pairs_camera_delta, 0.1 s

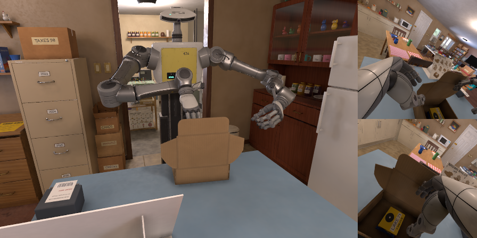R 70 38 903, 9 95 31, 13 30 -95, 82, tips 11 2 134, 25 100 135, 6 101 135, -11 101 131. L 342 4 913, -89 46 3, -13 -31 94, 31, tips 15 -27 134, 25 -74 135, 6 -74 135, -11 -75 131. Base. Camera 542, -2 -95 -31

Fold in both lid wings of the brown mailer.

R: position x=-32 y=+5 z=+0 rotation rx=+1.0 ry=+1.7 rz=-4.6 grip=-9 thumb thumb_x=+1 thumb_y=+4 thumb_z=+0 index index_x=+0 index_y=-5 index_z=+0 middle middle_x=+0 middle_y=-5 middle_z=+0 ring ring_x=+0 ring_y=-5 ring_z=+0 | L: position x=-2 y=+13 z=-2 rotation rx=+0.0 ry=+0.0 rz=-0.1 grip=-6 thumb thumb_x=+0 thumb_y=-3 thumb_z=+0 index index_x=+0 index_y=+4 index_z=+0 middle middle_x=+0 middle_y=+4 middle_z=+0 ring ring_x=+0 ring_y=+4 ring_z=+0 | base forward=+0 left=+0 turn_left=+0.0
